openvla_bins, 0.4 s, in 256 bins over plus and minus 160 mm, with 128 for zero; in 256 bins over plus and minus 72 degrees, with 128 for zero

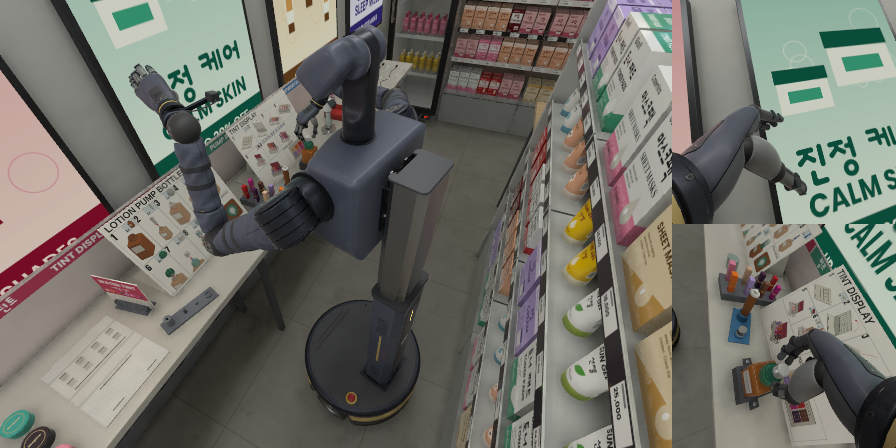R -122 -384 1410, 3 69 72, -90 33 -27, 34, tips 15 22 124, 24 72 125, 6 71 125, -10 40 63, -21 39 58. L -474 -369 876, -38 -31 87, 52 71 47, 96, tips 15 12 123, 21 -106 124, 4 -106 125, -13 -107 122, -28 -104 102. Base. Camera 1731, -3 -69 -72

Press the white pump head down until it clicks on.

122 116 111 128 128 128 91 128 128 128 128 128 128 128 128 128 128 128 130 128 128 128 128 128 128 128 128 128 255 128 128 128 128 128 128 128 128 128 128 128 128 128 128 128 128 128 128
